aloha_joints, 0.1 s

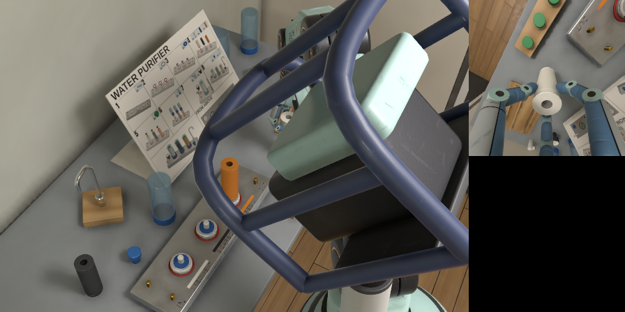R joints 51 38 92 6 46 -61, 339 -425 141, 0 0 -100, 99 11 0, 35, tips 0 -25 146, 22 13 146, -22 13 146. Torso joints 302. Base. Camera -69 547 1189, 34 -57 -75, -86 -50 0
[0.882, 0.660, 1.609, 0.109, 0.804, -1.066, 0.24, 0.000, -0.025, 0.146, 0.022, 0.013, 0.146, -0.022, 0.013, 0.146, 0.302, 0.000, 0.000, 0.000]

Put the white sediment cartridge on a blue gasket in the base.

[0.851, 0.542, 1.729, 0.107, 0.799, -1.121, 0.14, 0.000, -0.010, 0.140, 0.003, 0.002, 0.137, -0.004, 0.002, 0.137, 0.302, 0.000, 0.000, 0.000]
